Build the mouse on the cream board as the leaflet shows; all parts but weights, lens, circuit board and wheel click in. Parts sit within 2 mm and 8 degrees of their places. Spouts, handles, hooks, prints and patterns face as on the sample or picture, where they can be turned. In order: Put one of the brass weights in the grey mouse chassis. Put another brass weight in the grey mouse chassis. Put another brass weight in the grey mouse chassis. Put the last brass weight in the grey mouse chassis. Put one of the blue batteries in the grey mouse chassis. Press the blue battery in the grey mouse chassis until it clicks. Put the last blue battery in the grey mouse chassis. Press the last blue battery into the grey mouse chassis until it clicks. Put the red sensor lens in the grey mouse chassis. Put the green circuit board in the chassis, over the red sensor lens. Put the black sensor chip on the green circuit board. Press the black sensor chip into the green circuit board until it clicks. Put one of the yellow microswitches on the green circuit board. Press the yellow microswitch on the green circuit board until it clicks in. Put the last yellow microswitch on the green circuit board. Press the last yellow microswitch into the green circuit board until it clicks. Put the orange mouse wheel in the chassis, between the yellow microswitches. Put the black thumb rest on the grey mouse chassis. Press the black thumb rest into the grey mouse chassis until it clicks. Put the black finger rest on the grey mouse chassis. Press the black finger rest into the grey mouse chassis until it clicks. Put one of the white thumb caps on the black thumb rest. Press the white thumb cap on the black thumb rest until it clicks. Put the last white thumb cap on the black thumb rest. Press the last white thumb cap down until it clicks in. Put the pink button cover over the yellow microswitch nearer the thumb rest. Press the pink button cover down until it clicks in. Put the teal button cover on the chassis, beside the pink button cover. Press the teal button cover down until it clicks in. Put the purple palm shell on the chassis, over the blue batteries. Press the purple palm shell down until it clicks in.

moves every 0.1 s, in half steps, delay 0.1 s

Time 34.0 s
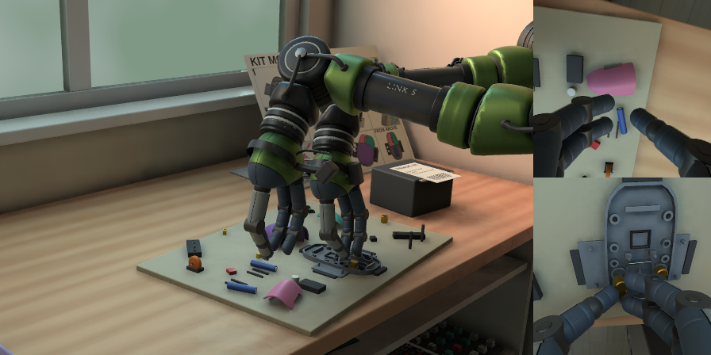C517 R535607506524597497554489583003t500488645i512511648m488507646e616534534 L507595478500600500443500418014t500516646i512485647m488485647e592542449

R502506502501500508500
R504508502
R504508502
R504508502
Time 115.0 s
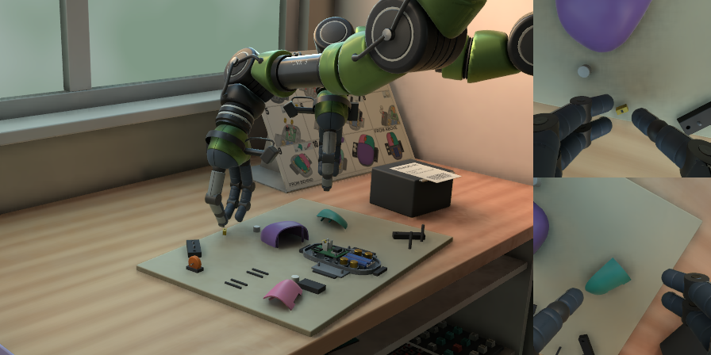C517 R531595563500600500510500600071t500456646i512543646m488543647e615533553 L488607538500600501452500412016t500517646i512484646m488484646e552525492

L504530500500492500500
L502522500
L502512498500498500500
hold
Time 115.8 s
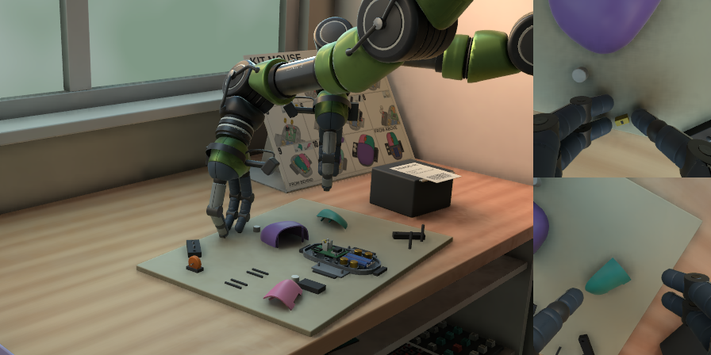C517 R531595563500600500510500600071t500456646i512543646m488543647e615533553 L488612538500600500456500410016t500517646i512484646m488484646e549522495

Lt500495500i500505500m500504500
Lt500495499i500504500m500504500
L504500500i500502500m500502500
Lt500496499
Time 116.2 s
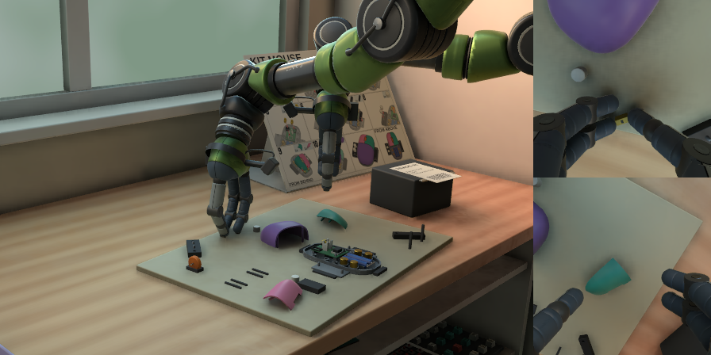C517 R531595563500600500510500600071t500456646i512543646m488543647e615533553 L488612538500600500456500410007t500513646i512489646m488488647e549522495

Li500501499m500502499
hold
hold
hold
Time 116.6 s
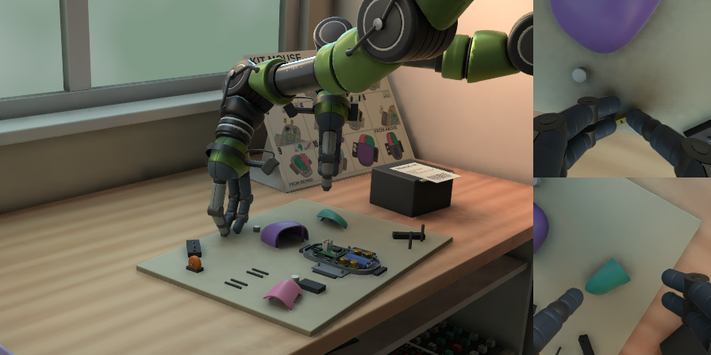C517 R531595563500600500510500600071t500456646i512543646m488543647e615533553 L488612539500600500456500410006t500512645i512490646m488488646e549522495

hold
hold
hold
hold
L502498498
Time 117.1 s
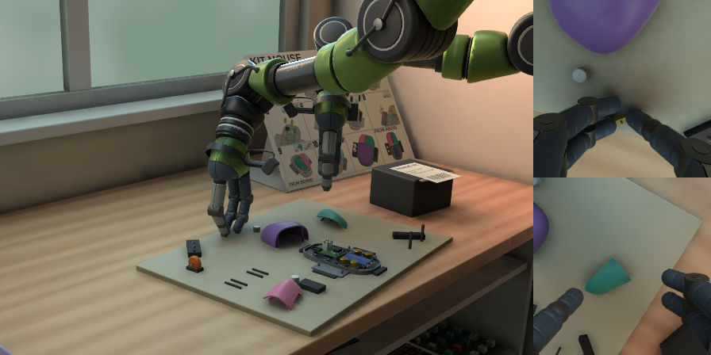C517 R531595563500600500510500600071t500456646i512543646m488543647e615533553 L488612539500600500456500410006t500512645i512490645m488488646e549522495

L502490498
L502478498
L502448500504498504500
L504426498509494509500
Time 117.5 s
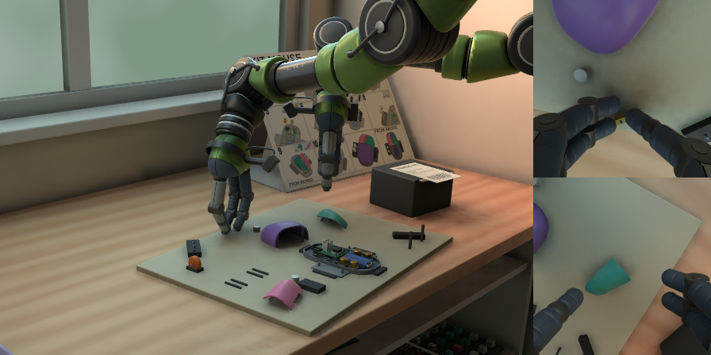C517 R531595563500600500510500600071t500456646i512543646m488543647e615533553 L488608539500600500456500410005t500512645i512490645m488488646e551524493

L513428491515472515500
L523446484524446518500
L526470481530426517500
L528488481534418515500
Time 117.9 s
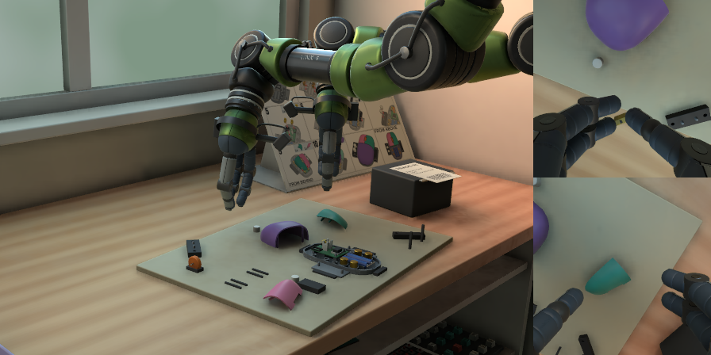C517 R531595563500600500510500600071t500456646i512543646m488543647e615533553 L490599537490599509475507404005t500512645i512490645m488488646e557530486

L526496481535418511500
L528500479537418507500
L528500479538418498500
L530500479537416492500
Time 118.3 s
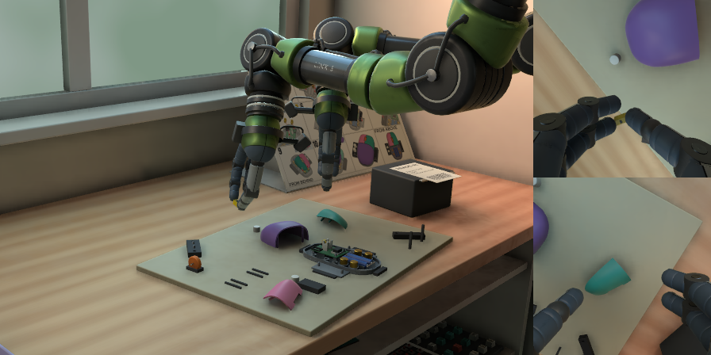C517 R531595563500600500510500600071t500456646i512543646m488543647e615533553 L495598534476594522522528406005t500512645i512490645m488488646e564535477

L528498481535416485500
L528498481532416481500
L526498481532418475500
L526500479530418473500
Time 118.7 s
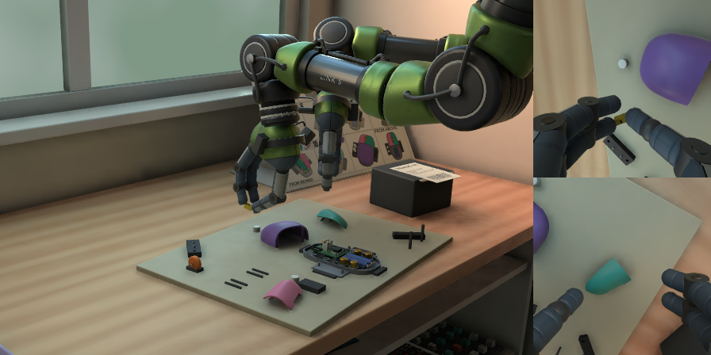C517 R531595563500600500510500600071t500456646i512543646m488543647e615533553 L499598531471591528566541437005t500512645i512490645m488488646e568538470

L526498481525418468500
L526498481519418464500
L527498483512418461500
L527500483508418459500
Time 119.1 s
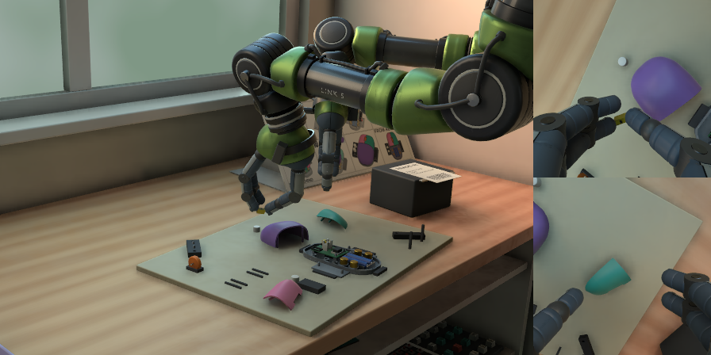C517 R531595563500600500510500600071t500456646i512543646m488543647e615533553 L504598528474593527594531484005t500512645i512490645m488488646e571540465

L527498483502418458500
L525498484498418456500
L525498484494418456500
L525498484490416459500
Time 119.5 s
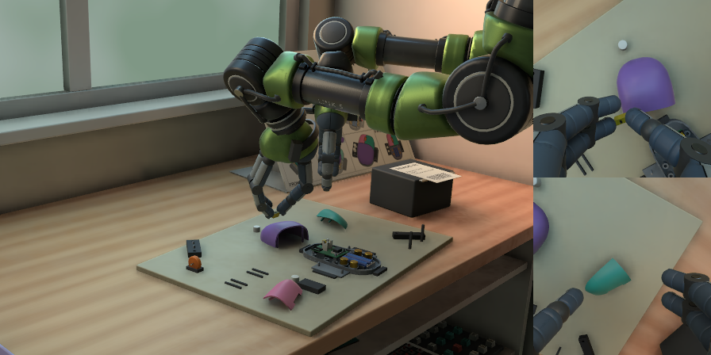C517 R531595563500600500510500600071t500456646i512543646m488543647e615533553 L508598525488597518594506533005t500512645i512490645m488488646e571540462

L525498484489416465500
L525498484489414471500
L526500481492412477500
L528500481494410480500
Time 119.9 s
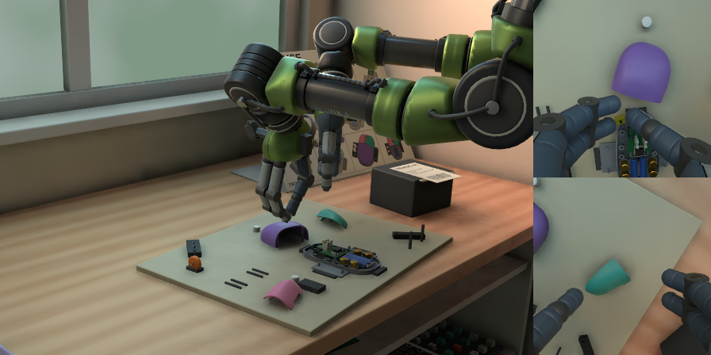C517 R531595563500600500510500600071t500456646i512543646m488543647e615533553 L513598522501600509565492575005t500512645i512490645m488488646e574541460

L530498481495410484500
L530498481495410488500
L529498483495410490500
L529500483497410490500
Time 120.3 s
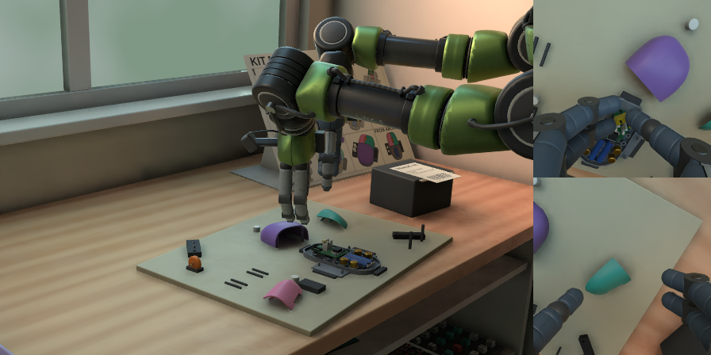C517 R531595563500600500510500600071t500456646i512543646m488543647e615533553 L517598519506599508515491598005t500512645i512490645m488488646e584542454

L527508483497414490500
L525520484497422492500
L517540488498446496500
L512552495500472498500
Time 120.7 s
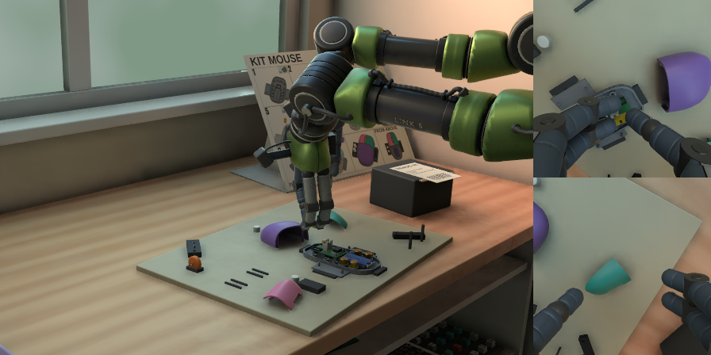C517 R531595563500600500510500600071t500456646i512543646m488543647e615533553 L522600516508599509465494594005t500512645i512490645m488488646e595542447

L506542497
L502522500500498500500
hold
hold
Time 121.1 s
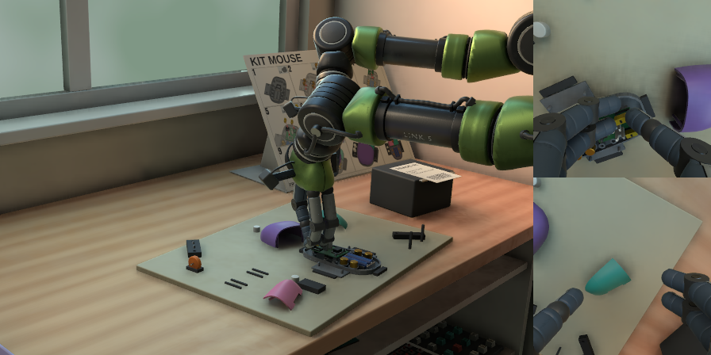C517 R531595563500600500510500600071t500456646i512543646m488543647e615533553 L522607516507599510458494591005t500512645i512490645m488488646e596542446

hold
L502500502496504498500
L502502504494508499500
L503504506492510497500
L503504506492510497500m500504499
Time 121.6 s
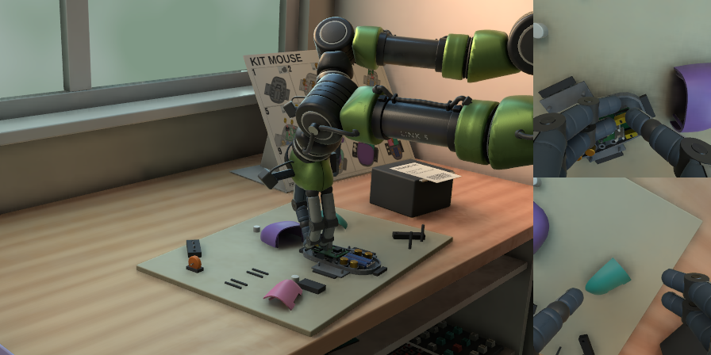C517 R531595563500600500510500600071t500456646i512543646m488543647e615533553 L522607516508599507461496592005t500512645i512490645m488488646e595542446

L502506504
L502506502
hold
hold
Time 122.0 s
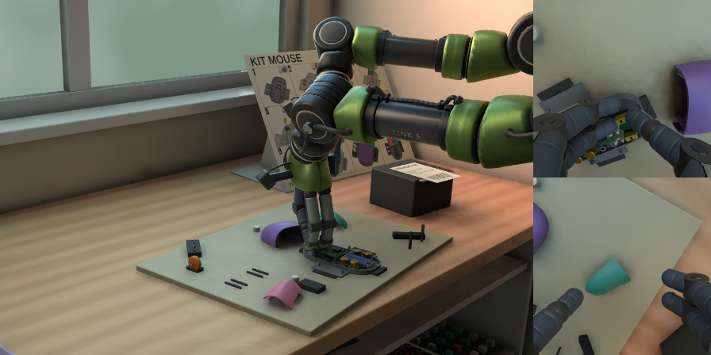C517 R531595563500600500510500600071t500456646i512543646m488543647e615533553 L522608517510599504464500593005t500512645i512490645m488488646e593542448

hold
Lm500502499
Lt500499500m500501500
Lt500501500i500499500m500499500
